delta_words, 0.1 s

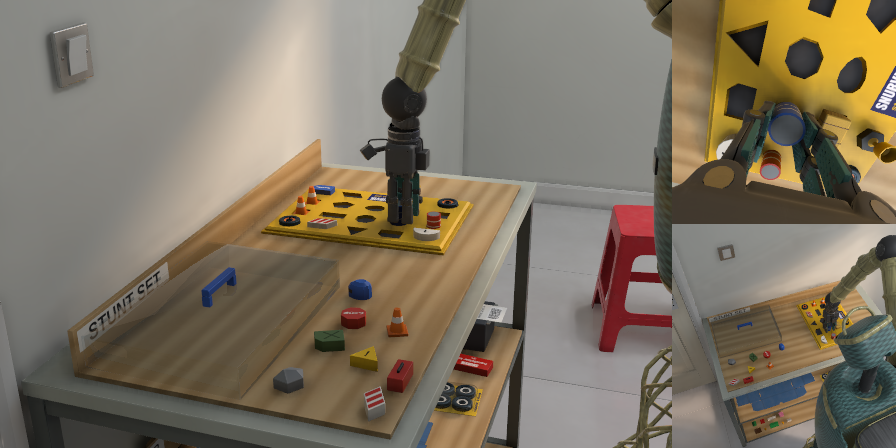R 117 661 1667, -1 100 0, 34 0 94, 35. Camera 1512, -1 38 92, 100 3 0

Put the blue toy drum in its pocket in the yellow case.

R left 1 down 4 close 8
